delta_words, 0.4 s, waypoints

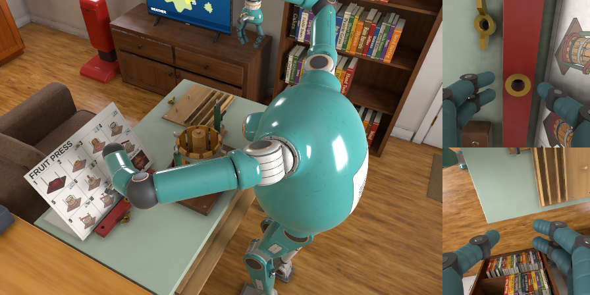R 119 761 1347, -1 100 0, -78 0 62, 38, tips 0 -28 145, 12 27 146, -12 26 146. L -343 1102 825, 2 100 0, -88 1 48, 49, tips 0 34 146, 12 -33 146, -12 -32 146. Base. Camera 1129, 0 71 70, 100 0 0

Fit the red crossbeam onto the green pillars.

R right 0 tipaway 0 open 1t500500500i500500500m500500500 L right 3 down 13 near 2 open 1t500501500i500500500m500500500 B500500500
